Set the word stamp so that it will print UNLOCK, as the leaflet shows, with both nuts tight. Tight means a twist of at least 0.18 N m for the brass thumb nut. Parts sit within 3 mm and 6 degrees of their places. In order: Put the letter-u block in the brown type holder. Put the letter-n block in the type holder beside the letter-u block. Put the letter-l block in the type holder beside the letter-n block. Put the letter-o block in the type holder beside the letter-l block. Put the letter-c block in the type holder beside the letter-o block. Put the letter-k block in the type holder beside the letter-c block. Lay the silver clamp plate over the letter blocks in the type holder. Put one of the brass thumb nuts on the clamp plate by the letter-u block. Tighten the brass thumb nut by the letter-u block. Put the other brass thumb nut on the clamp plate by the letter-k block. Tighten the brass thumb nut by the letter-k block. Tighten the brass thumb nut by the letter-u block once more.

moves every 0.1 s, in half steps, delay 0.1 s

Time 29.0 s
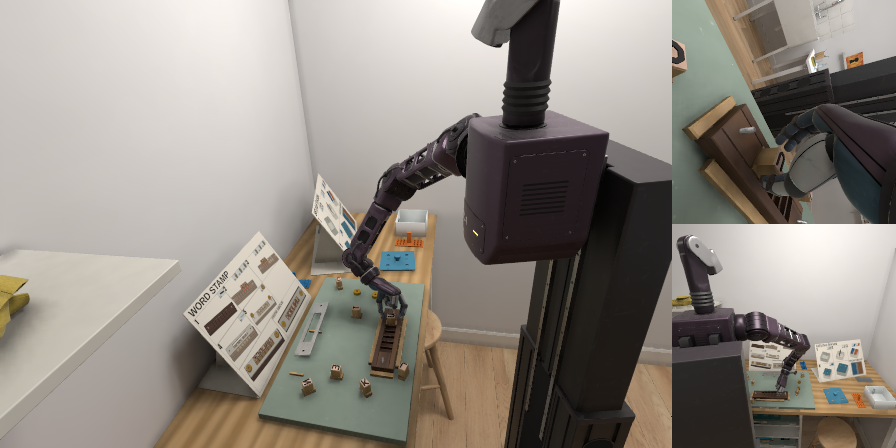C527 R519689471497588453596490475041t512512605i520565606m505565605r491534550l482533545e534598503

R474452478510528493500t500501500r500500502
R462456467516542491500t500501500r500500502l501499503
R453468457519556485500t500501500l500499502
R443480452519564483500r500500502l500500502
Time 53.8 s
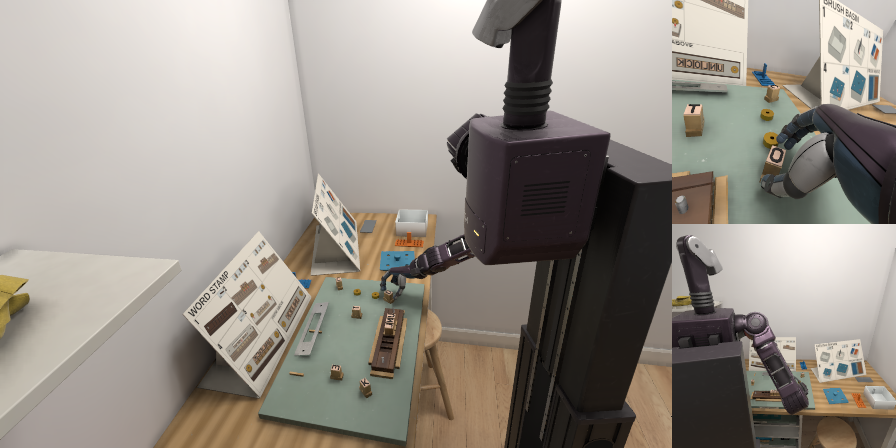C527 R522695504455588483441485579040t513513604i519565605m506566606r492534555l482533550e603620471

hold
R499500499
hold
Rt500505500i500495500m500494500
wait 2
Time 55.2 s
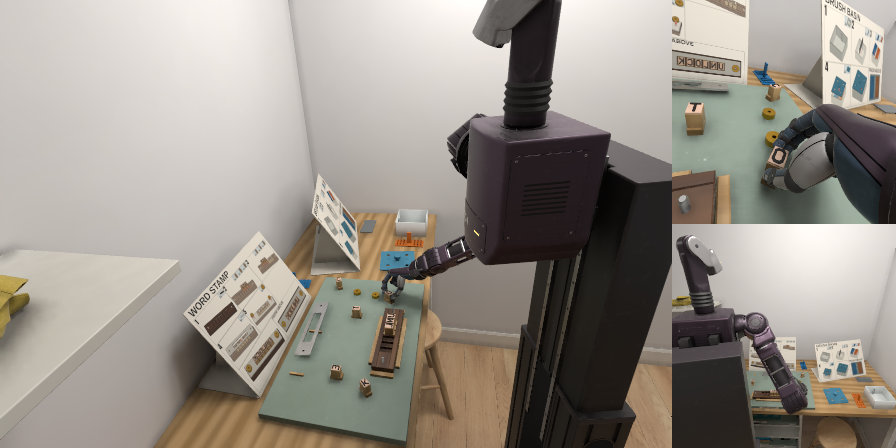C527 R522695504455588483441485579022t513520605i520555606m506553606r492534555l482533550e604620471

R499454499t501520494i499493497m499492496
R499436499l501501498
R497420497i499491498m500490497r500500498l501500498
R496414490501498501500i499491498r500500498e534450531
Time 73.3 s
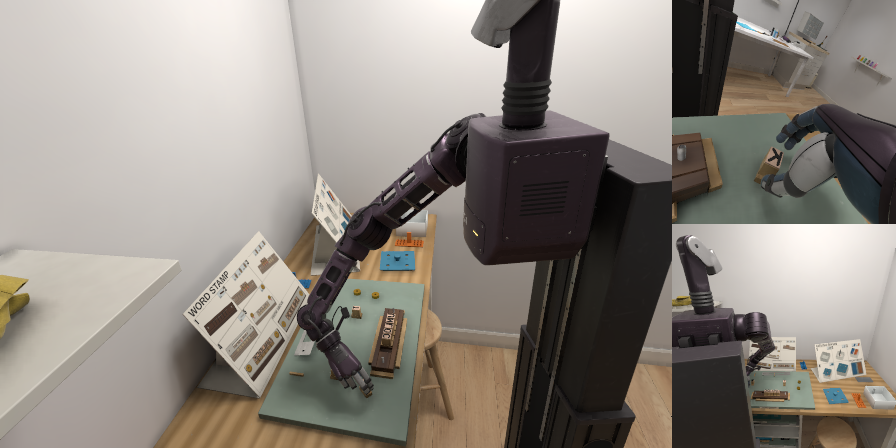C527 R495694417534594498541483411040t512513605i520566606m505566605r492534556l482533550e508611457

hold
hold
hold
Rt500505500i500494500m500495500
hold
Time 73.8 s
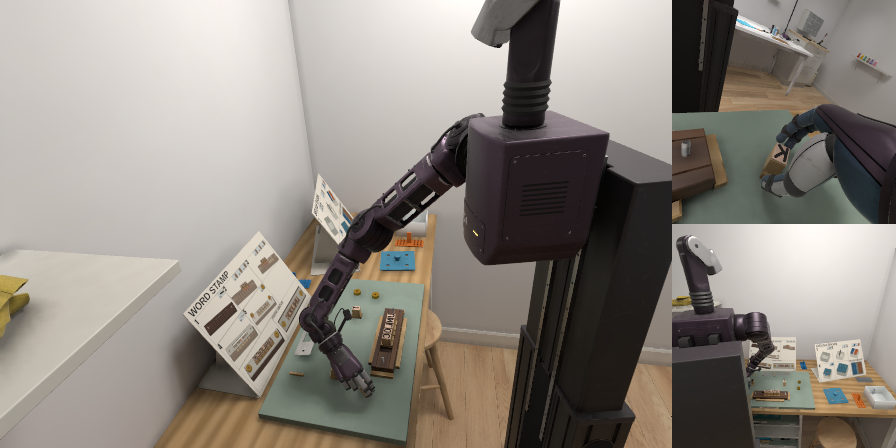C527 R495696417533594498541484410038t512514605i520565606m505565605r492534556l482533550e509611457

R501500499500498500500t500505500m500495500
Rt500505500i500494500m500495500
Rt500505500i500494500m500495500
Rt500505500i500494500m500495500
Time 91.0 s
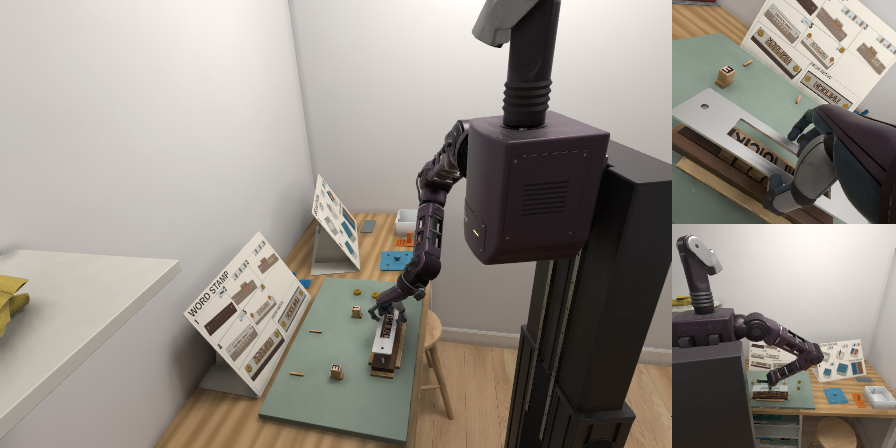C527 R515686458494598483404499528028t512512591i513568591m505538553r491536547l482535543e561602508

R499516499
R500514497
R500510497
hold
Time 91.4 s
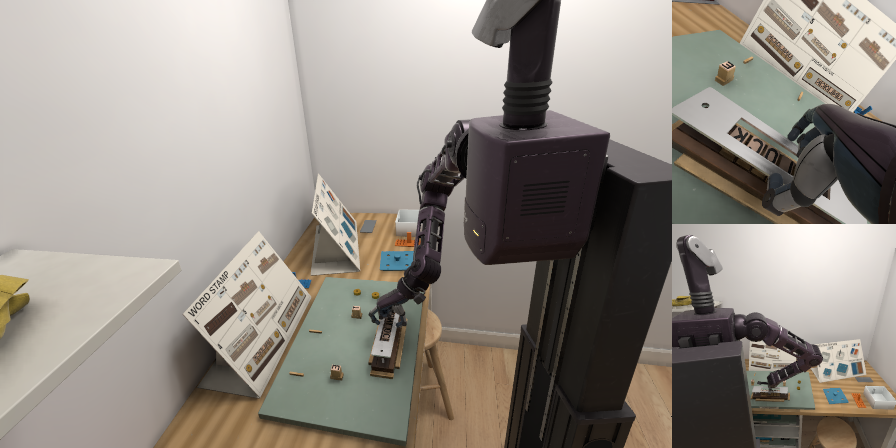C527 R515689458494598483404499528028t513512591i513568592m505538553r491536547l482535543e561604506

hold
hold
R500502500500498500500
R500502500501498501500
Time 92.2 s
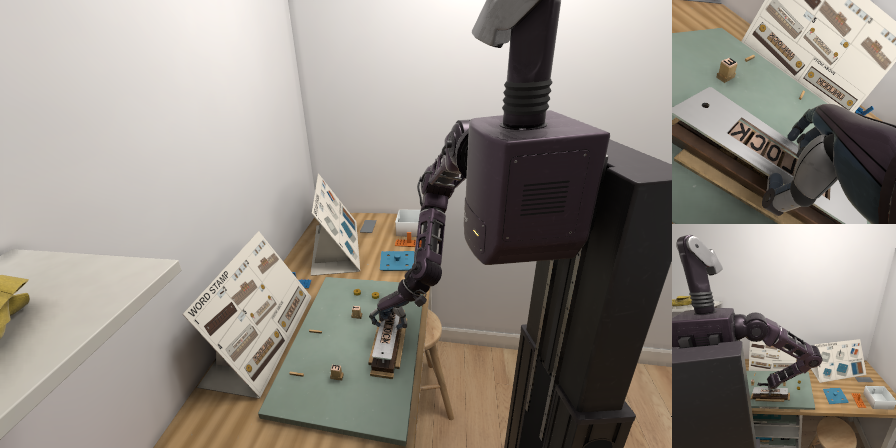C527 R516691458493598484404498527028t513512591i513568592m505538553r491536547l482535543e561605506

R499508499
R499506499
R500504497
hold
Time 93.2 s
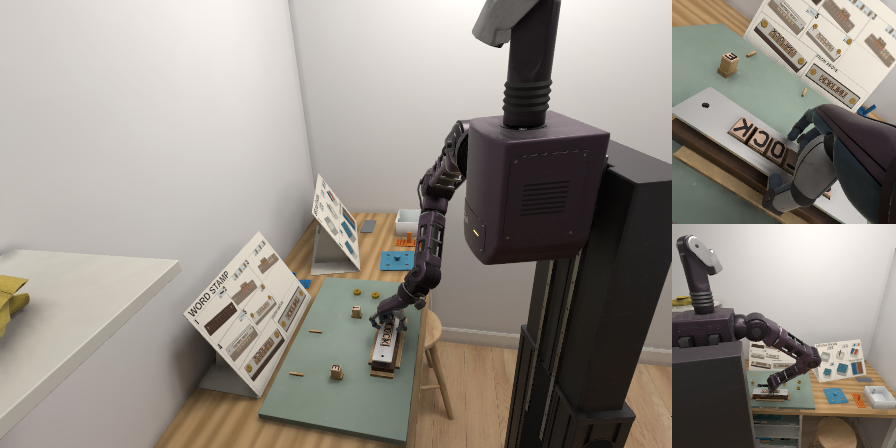C527 R515693458494598484404498527028t513512591i513568592m505538553r491536547l482535543e560606505

R500508497
hold
R499502499
R499500499
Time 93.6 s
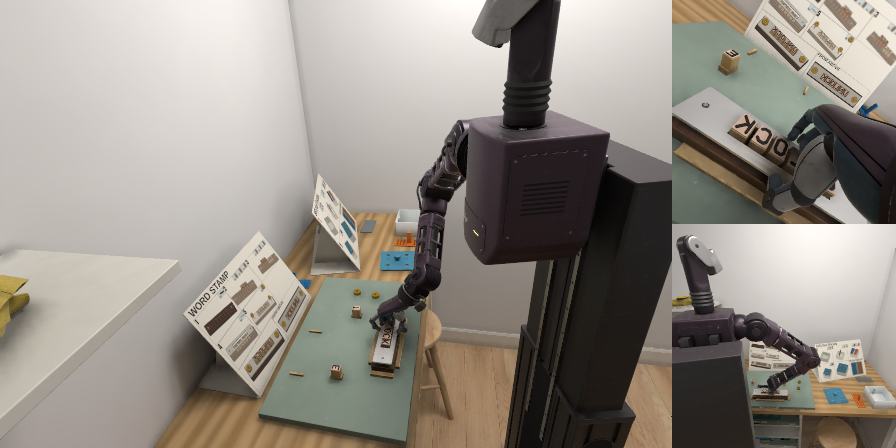C527 R515694458494599484404498527028t513512591i513568592m505538553r491536547l482535543e560607504

hold
hold
hold
R501504499t500503499i500496499
R501508499t499500500i500499500
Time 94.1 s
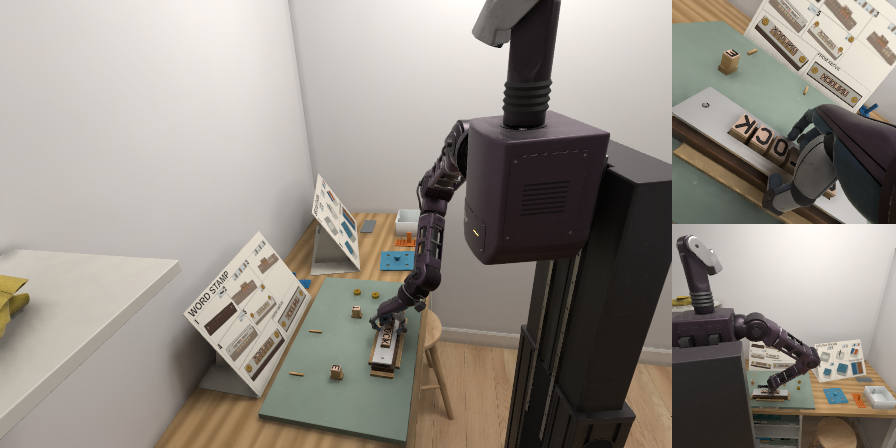C527 R515695458494599484404498527028t513512591i513568592m505538553r491536547l482535543e560607504

R499508499t499498500i500502501
R499506499t500495502i500505504
Rt501492506i500509509m500500502r500500502l500500501
R501502499t501490510i500509509m500497505r500500504l500500503
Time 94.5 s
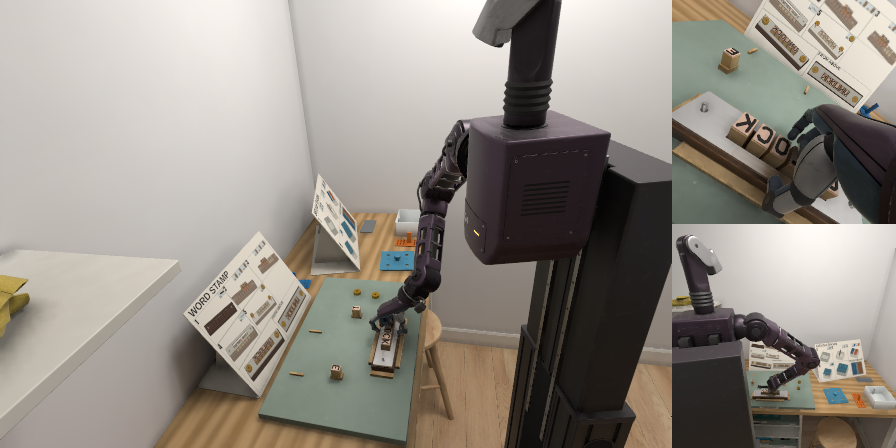C527 R515695458494599484404498527035t512508593i513573596m505538553r491536547l482535543e560607504

R501494499i500505506m500500507r500499505l500499503
R501484501500498500500m500498508r501497505l501498504
R498470510500492500500t500498501m500501508r500498503l500499503
R498460521501482499500m500500504r500499503
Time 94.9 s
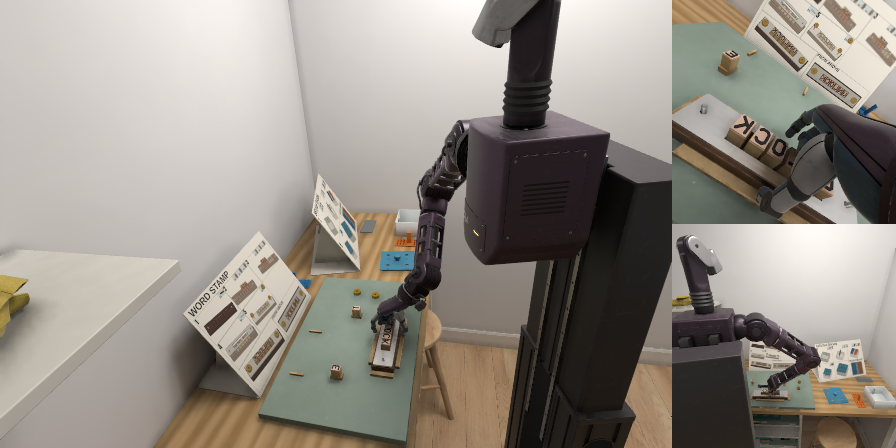C527 R515692458494599484403498525044t513501601i513579602m505536561r492534553l482533547e560605506

R494460544504466499500m500501501
R491468565507452499500l500500501
R489478589508436500500r500500501
R488488597508428500500
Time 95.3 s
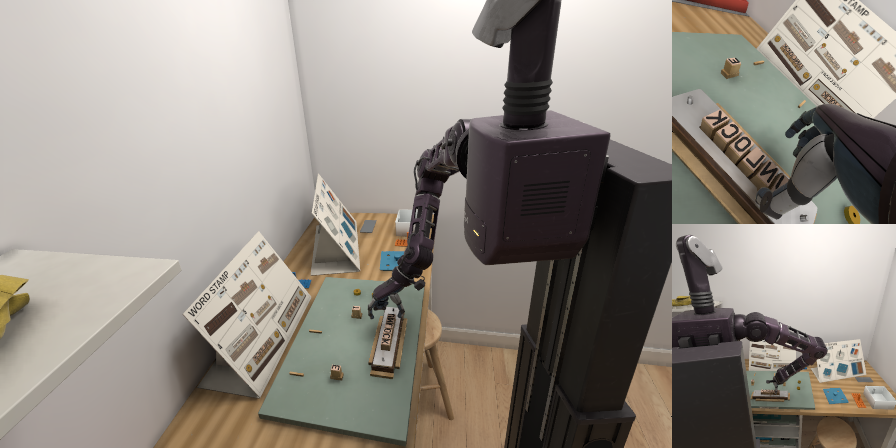C527 R514686471499599487400498493045t513500601i513579602m505537563r491534555l481534549e560590514

R493496579507442499500l501500501
R498498548504464499500
R497500524503478500500
R498502518503482500500l500499501e530514494
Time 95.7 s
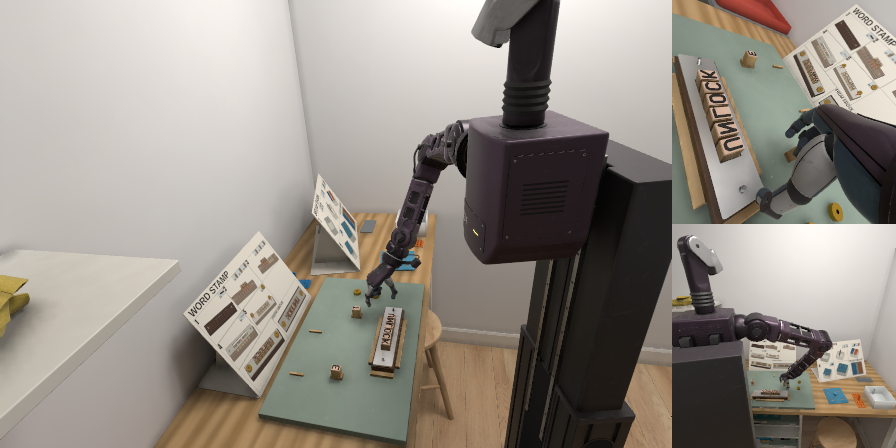C527 R513685484502600491407499463045t513500601i513579602m505537563r491534556l482534550e562585516

R498502521503482500500e552528488
R500500527506482500500e554530486
R497494524503482503500e540524488
R494496527503482503500e525520488
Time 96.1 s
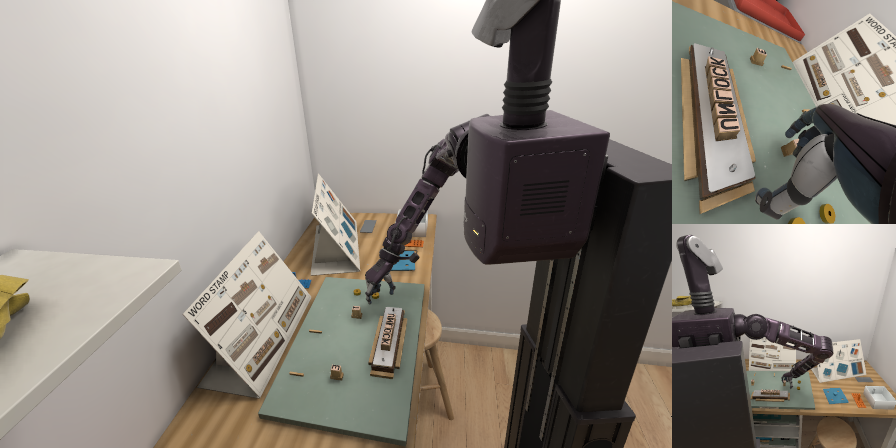C527 R513685489503600494413500451045t513500601i513579602m505537563r491534556l482533550e571590514

R493500531503478503500
R490506555506460503500
R492512577507444505500
R492516575507444505500
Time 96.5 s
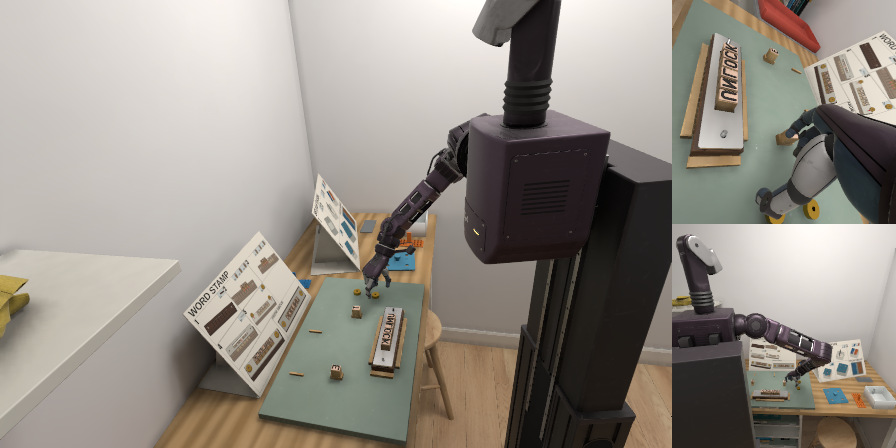C527 R512687500502600498429500430045t513500601i513579602m505537563r491534556l482533550e572596511

R494518556506456503500
R495514537504470502500
R498508521501482501500
R500504508
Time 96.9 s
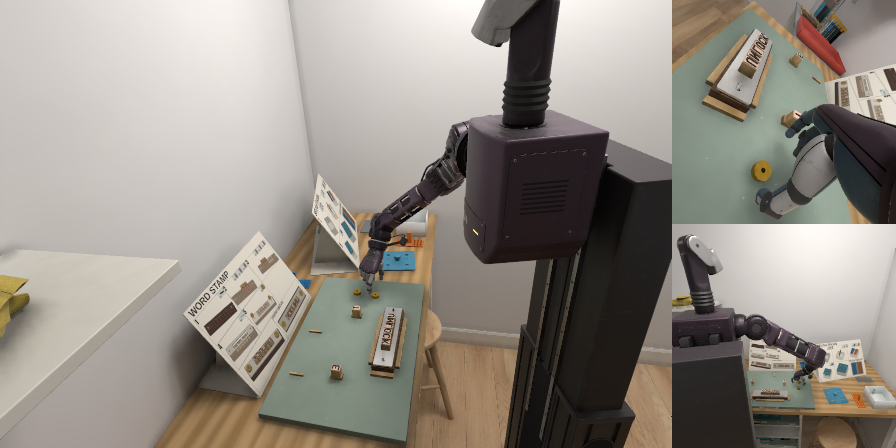C527 R511690510500600499447499415045t513500601i513579602m505537563r491534556l482533550e565602507

R500502503501496499500
hold
hold
hold
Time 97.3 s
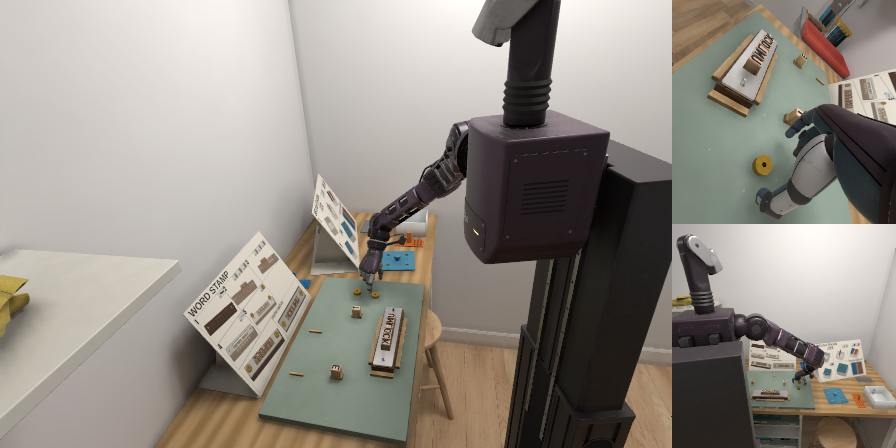C527 R511690510500600500449500414045t513500601i513579602m505537563r491534556l482533550e564603507

Ri500501501m500500501
R500498497t500497502i502504502m500501511
Rt500495503i505507503m499514531
Rt500491502i505509502m499534540
Rt500492500i505504501m500546530
Ri503503500m501540514
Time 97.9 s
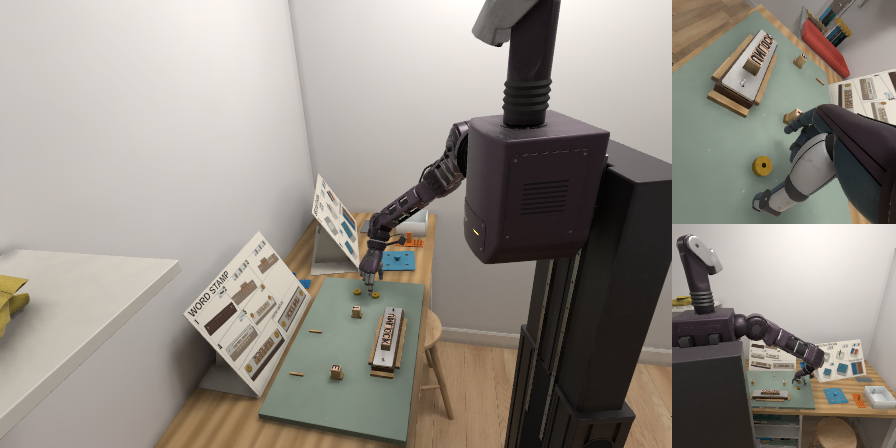C527 R511690510500600500449500414067t513493604i517588605m504556599r491534556l482533550e564603507

Rm501525502
hold
hold
hold
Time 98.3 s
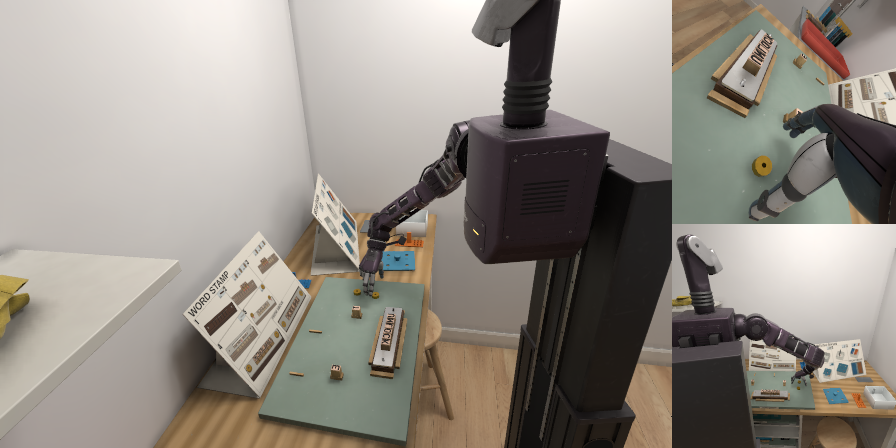C527 R511690510500600500449500414081t513489603i519589604m505589605r491534556l482533550e564603507

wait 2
R500502497t500510502i500493501m500494500
R500508497t500518502i500484501m500488500
R497514497m500488500
R497516497t500512500i500488500m500488500
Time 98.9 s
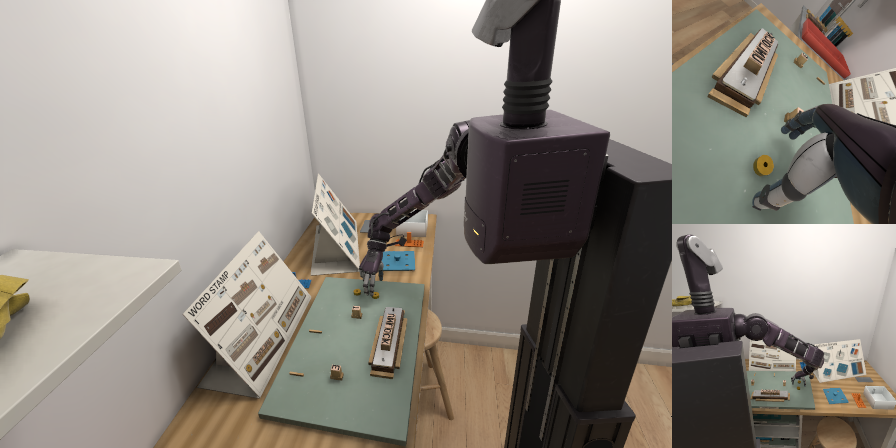C527 R511692510500600500449500414062t513503605i519576605m505579605r491534556l482533550e563604506

R499518499t500511500i500488500m500488500
R499518499t500507500i500489500m500488500
R499518499t500507500i500495500m500490500
R500518497i500497500m501495500
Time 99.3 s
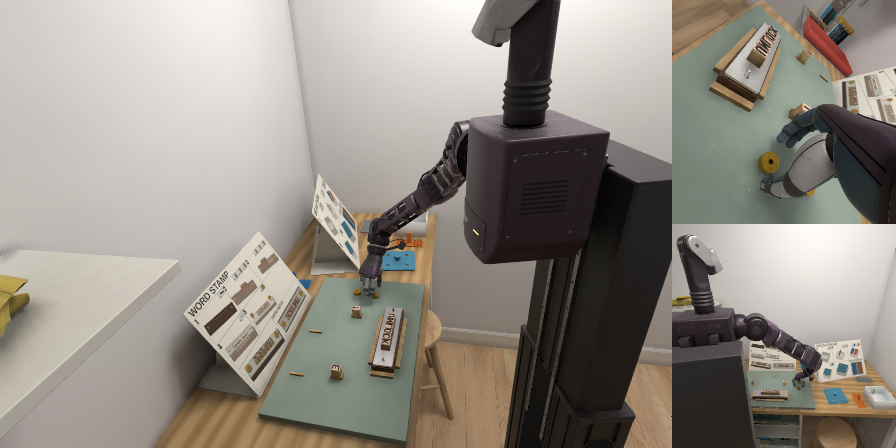C527 R511695510500600500449500414039t513513605i519564605m505566605r491534556l482533550e560607504

R500518497t500502500m501500500
R500516497t500506499i500495500m500498500r500500498l501500498
R500514497t500502500i500499500r500500499l501500500
R500510497t500507499i500497500m500495499r500500499l500500499
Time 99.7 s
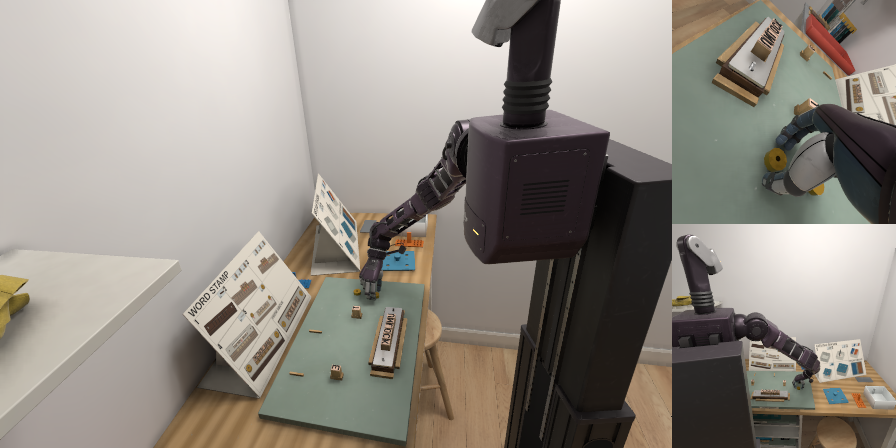C527 R511699510500600500449500414032t513518604i519561605m505563605r491534554l482533549e557610501

Rt500498500i500502500m500499500r500500501l500500501
Rm500501500
hold
hold
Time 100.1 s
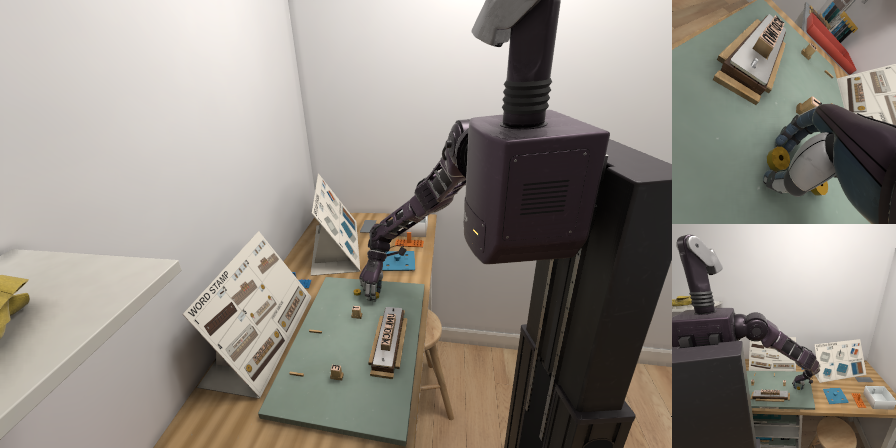C527 R511700510500600500449500414034t513516604i519563605m505563605r492534555l482533550e557611500

hold
Rt500505500i500495500m500495500
hold
hold
Rt500504500i500495500m500495500
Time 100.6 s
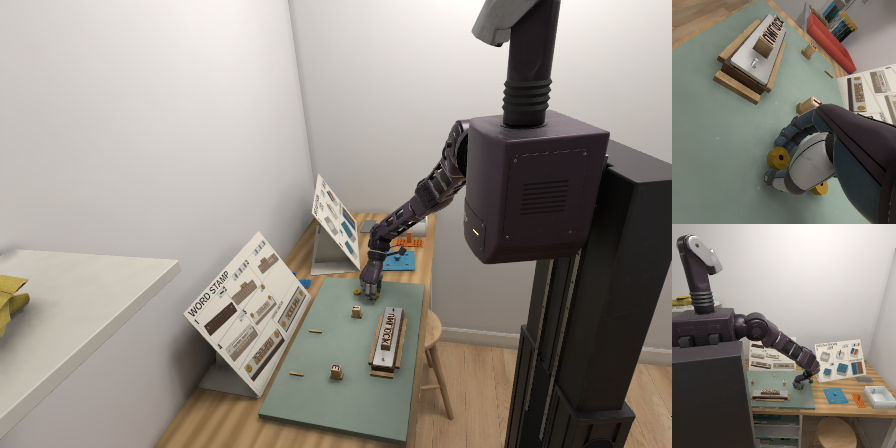C527 R511700510500600500449500414025t513521604i519558605m505558605r492534555l482533550e557611500

Rt500503500i500495500m500495500
Rt500503500i500495500m500495500
Rt500499500i500499500m500499500
R500498500t500506499i500498499m500498499l500500499
R500490500t501512497i500495498m500496498r500500498l500500498
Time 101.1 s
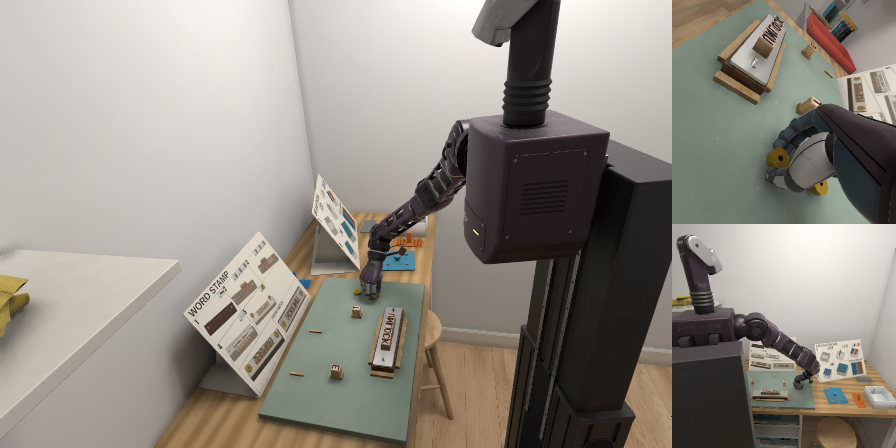C527 R511700510500600500449500414021t513521605i520555606m505555606r492534555l482533550e557611500

R500480497t501516495i499493498m500494497l501500498
R503464494501498501500t501514496r500500497l501500498
R503450489501492501500t501514496i499492498m500493498l501501498
R508440476500480500500r500500498
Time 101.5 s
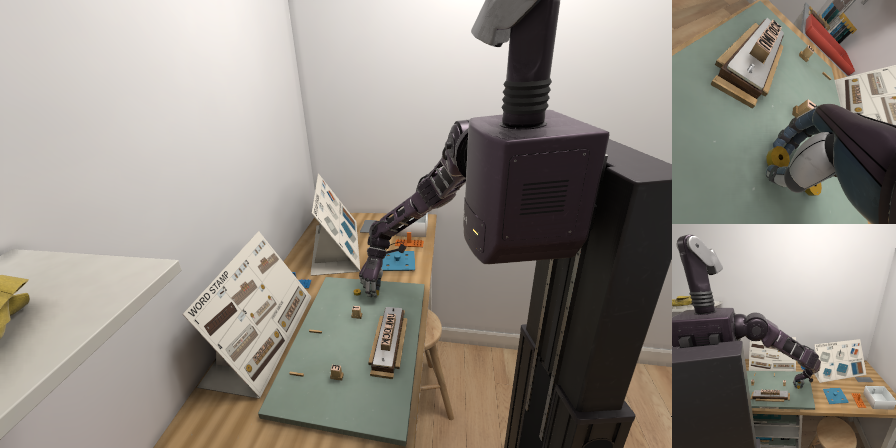C527 R511695510500600501450501414018t513524604i520555605m505555605r492534553l482533548e562605505

R515438462499468499500r500500498l500500498
R524448443499452499500r500500498l500500498
R529464428499438499500
R532482419497430500500r500500498l500500498
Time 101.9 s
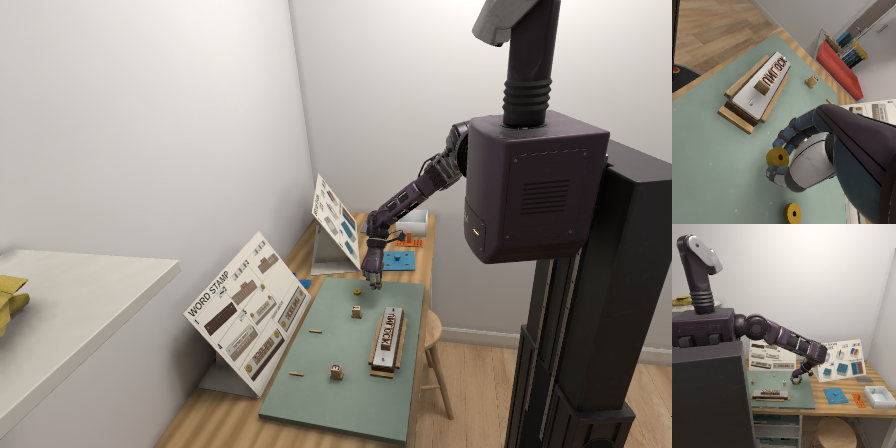C527 R515684501500600501474501403018t513524604i520555605m506554605r492533551l482533546e566596511

R531496424499430501500e490510495
R527506432500438500500
R521510446499452499500t502514496m499493497r500501498l500501499
R513510461499466499500
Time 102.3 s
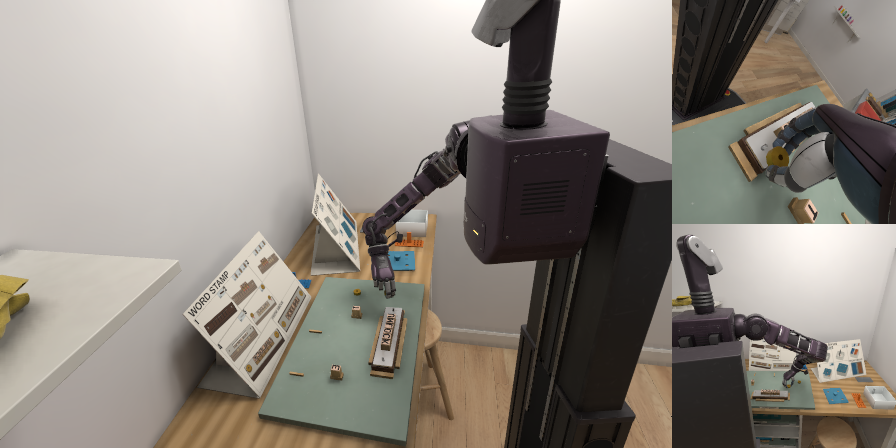C527 R521683487499600501520501402018t513524604i520555605m506554605r492533549l482533544e563598510

R508508474500480500500
R505504487500490500500
hold
hold
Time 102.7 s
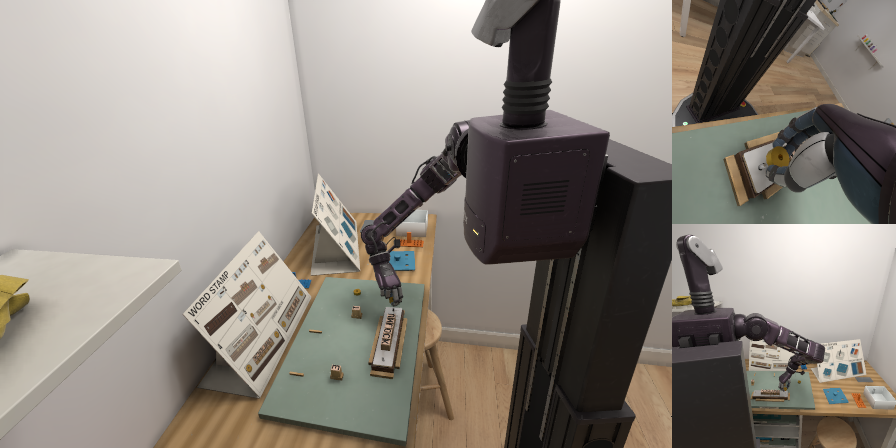C527 R522685482500600500533500406018t513524604i520555605m505554605r492534548l482534543e562600509

hold
R499504499
R499512499
R499520499
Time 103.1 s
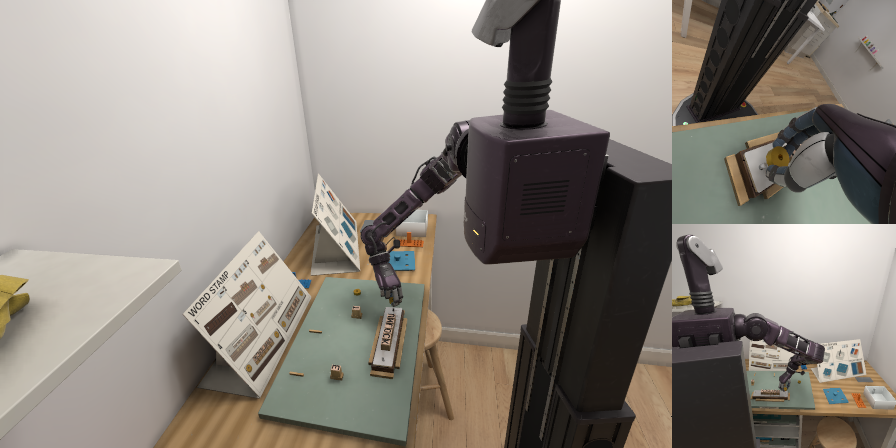C527 R522686483500600500533500405018t513524604i520555605m505554605r492534548l482534543e562600509

R500524500
R500522500
R499516499
R499510499
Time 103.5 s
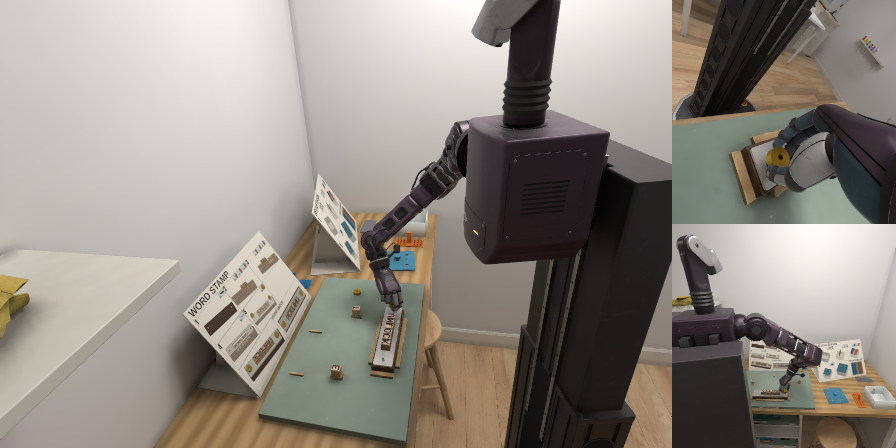C527 R522690483500600500532500405018t513524604i520555605m505554605r492534548l482534543e561604506

R501508499
hold
hold
hold
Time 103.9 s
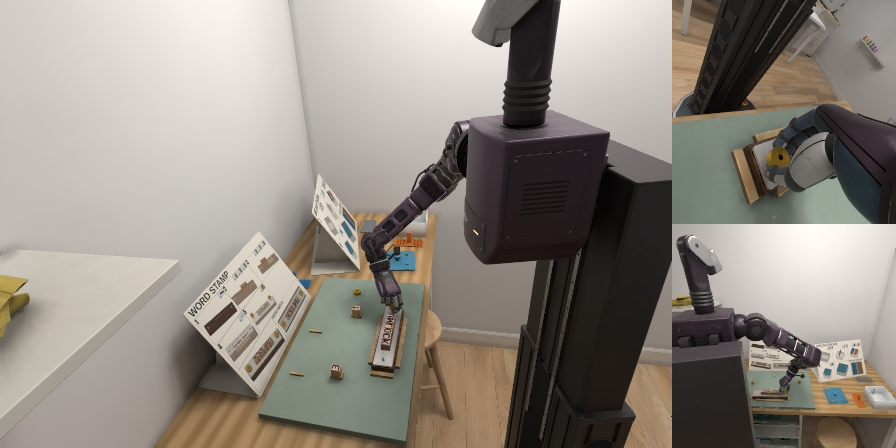C527 R522692483500600500533500405018t513524604i520555605m505554605r492534548l482534543e561604506

hold
R500500500501516499500t502516495i498490497m500493497r500501499l500501499
R501500499500536500500t502519494i498489497m500491497
R500498497500568500500i498489496
R502498496501594501500m500491496r500501500
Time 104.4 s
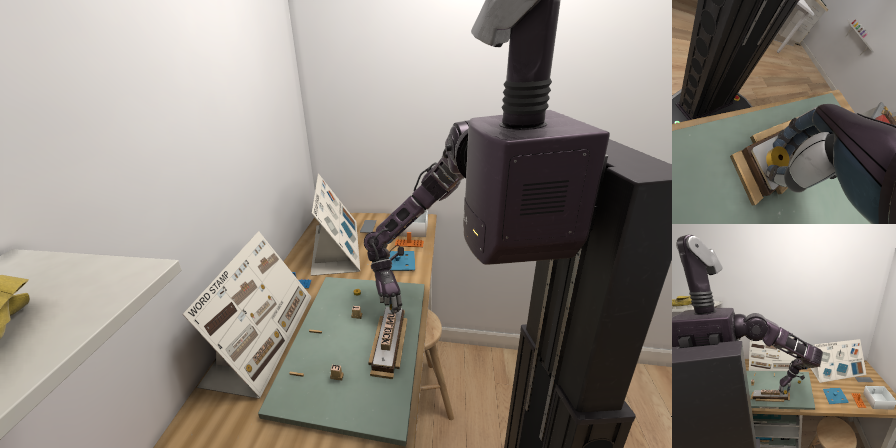C527 R522692483500600500508500400017t513524604i520554605m505554605r492535547l482535542e565603507

R500500497501608501500t503520493
R500498497500608500500
R500498497499584501500e547484504
R500498497500556503500
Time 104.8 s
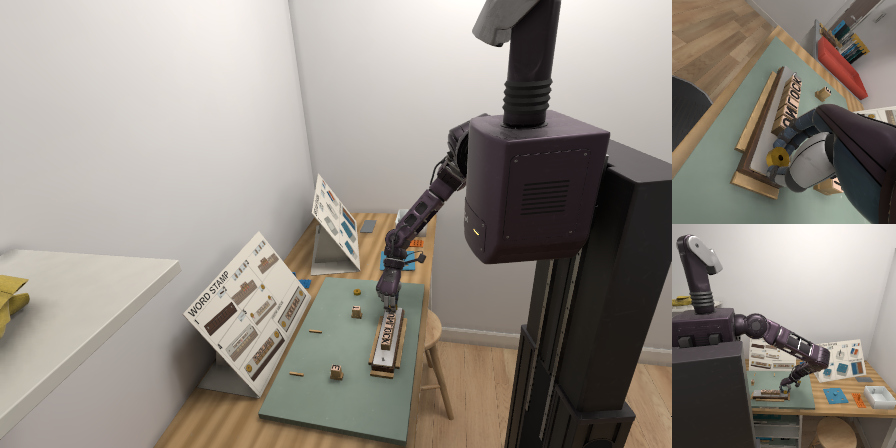C527 R522692483501600500442500418017t512524604i520554605m505554605r492536547l482535542e576598509

R497498497501540501500
R497498497500536500500
R497498497500534500500
R499500493500534500500
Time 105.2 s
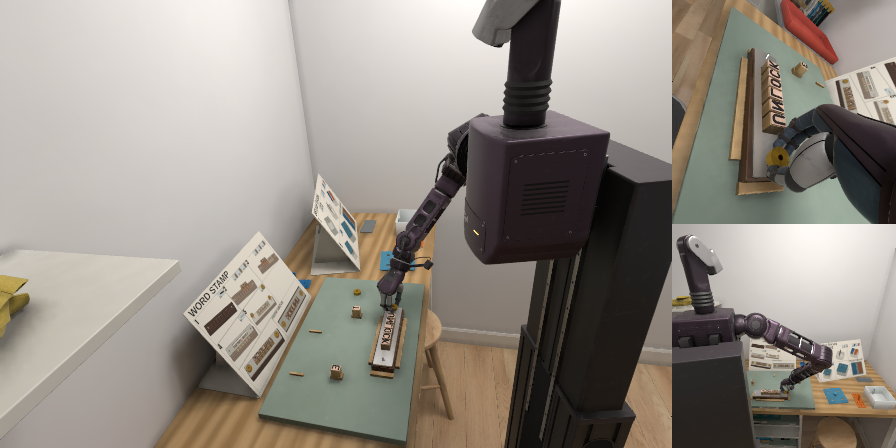C527 R522692483500600500422500437017t512524604i520554605m505554605r492536547l482535542e577595511

R498498491499534501500
R497498494499538501500
R499498499501540499500e461482511
R500498500501538499500
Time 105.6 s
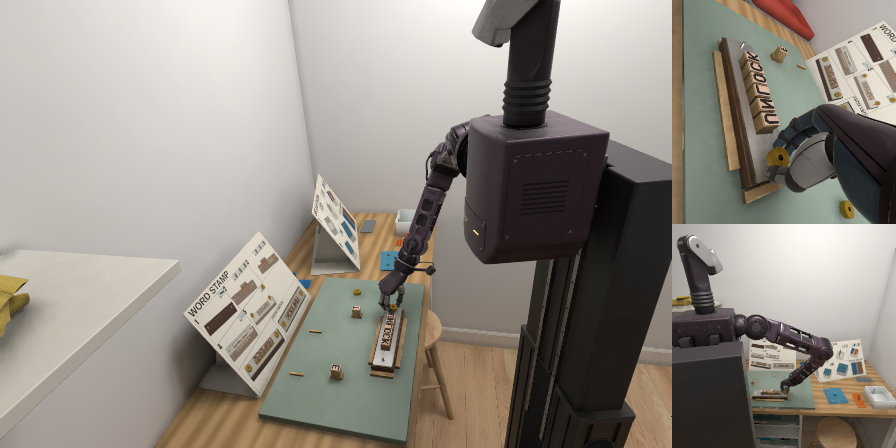C527 R522692482500600500409500460017t512524604i520554605m505554605r492536547l482535542e568590514

R499498499500538500500
R500498497500540500500
R500498497500562500500
R497498497500590500500
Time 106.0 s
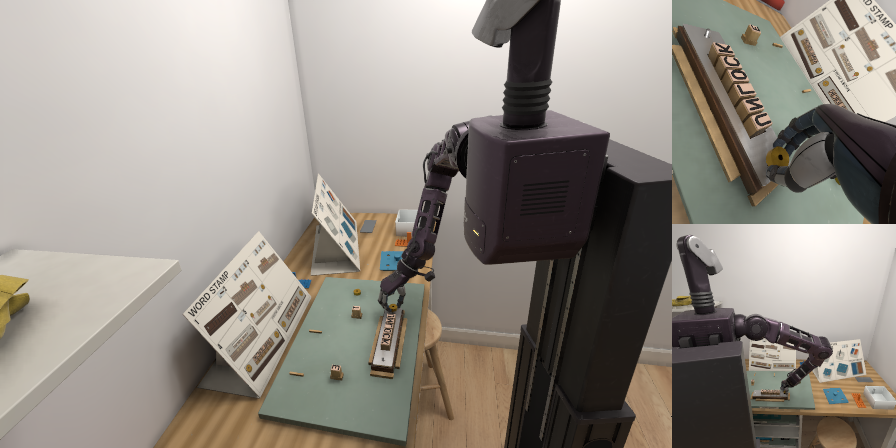C527 R522692483500600500400500491017t512524604i520554605m505554605r492536547l482535542e568592514

R497498497500608500500e508544476
R500500497503612500500
R499500499503612500500
R499498499500610500500
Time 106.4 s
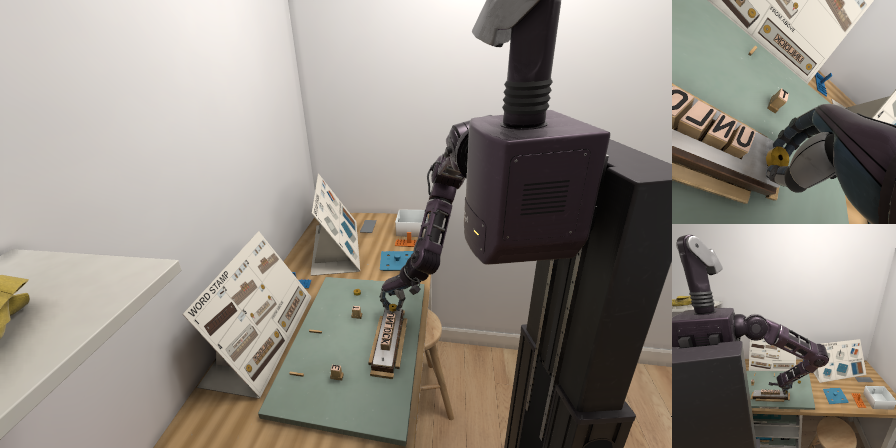C527 R522692483500600500423500564017t513524604i520554605m505554605r492536547l482535542e570602507

R499498499500586500500e497550464
R495498494501556501500e516544464
R488498490500534503500e560556438
R493498493500530503500e604574395
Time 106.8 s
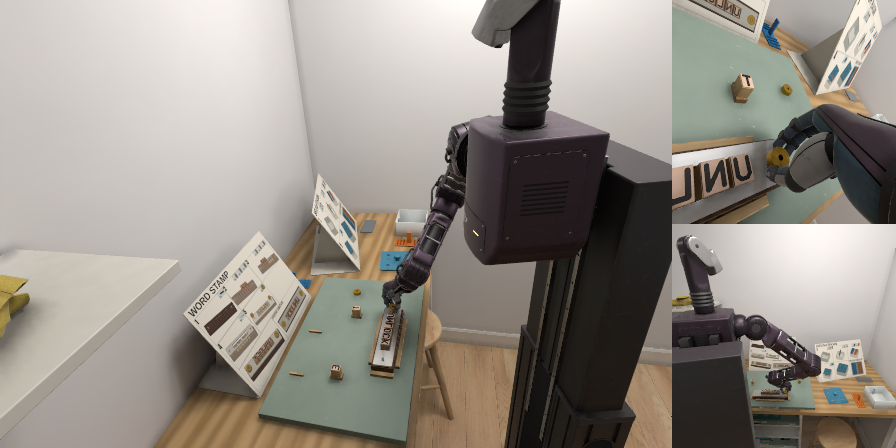C527 R521692482500600499459501591017t511524604i520554605m505554605r492536547l482535542e575613498

R500498500501530501500t506520493e601574370
R500498503503530500500e572566365
R499498501503530500500e542554370
R500500503503526500500e519542391
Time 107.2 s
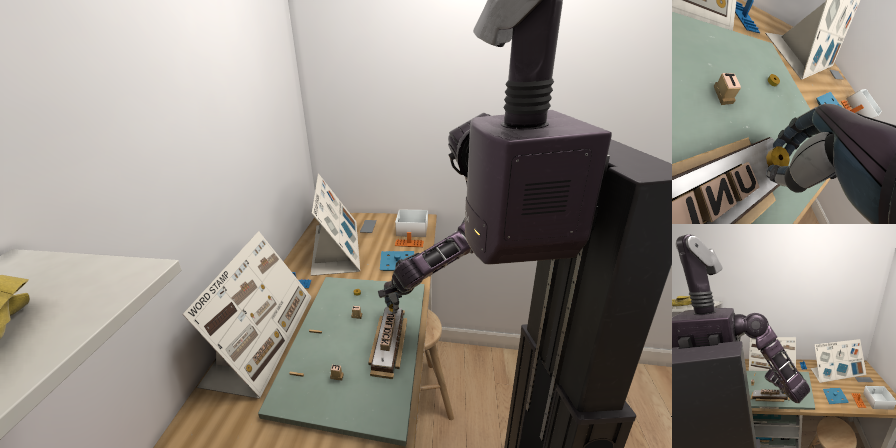C527 R522692482500600499479501598017t512524604i520554605m505554605r492536547l482535542e590626472

R500500503503516500500
hold
hold
hold
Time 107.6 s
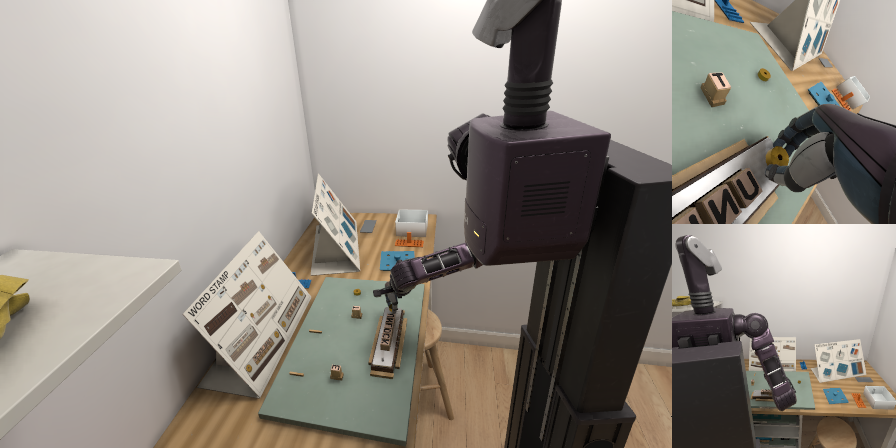C527 R522692482500600500486500599017t514524604i520554605m505553605r492536547l482535542e591629465

hold
R499498499t503519493i498489497m500493497
Rt501509498i499495499m500497499e503500489
R499498499500496500500t500499500i500501500m500501500e506502483
R499494499500490500500t500498500i500502500m500502500e512500484
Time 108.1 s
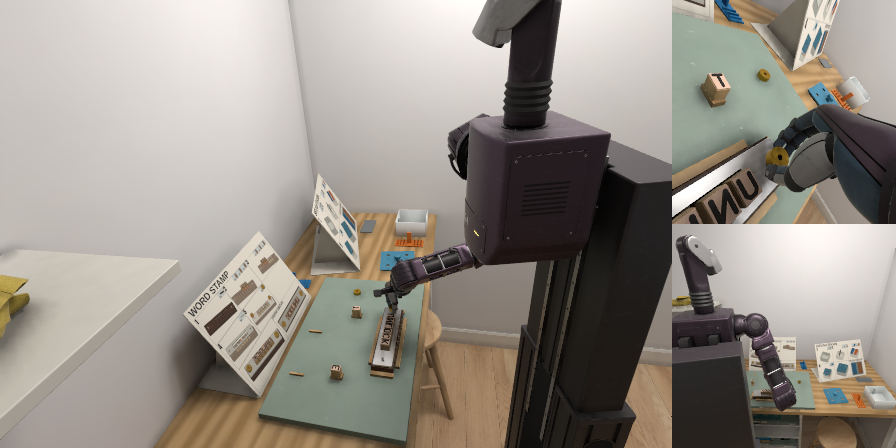C527 R522692482500600500486500599018t514523604i520555605m505554605r492536547l482535542e591629463

R499490499500476500500t500496500i500504500m500504500e522494488
R499488499500442500500i500504500m500504500e541472530
R500486497500406500500i500502500
R501490499500386500500t500498500i500501500m500502500r500500501l500499502
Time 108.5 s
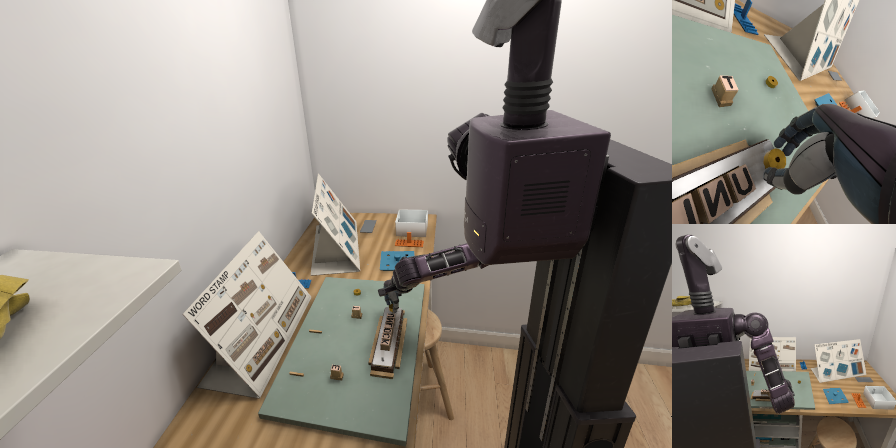C527 R522690482500600500458500591026t514520604i520559605m505558605r492536547l482535542e598624469

R501496499500382500500t499499500i500501500m500502500r500499503e510408645
R500500497500382500500r500497504l501498505
R499500496499382499500r500499505l500499503
R499500496499382499500
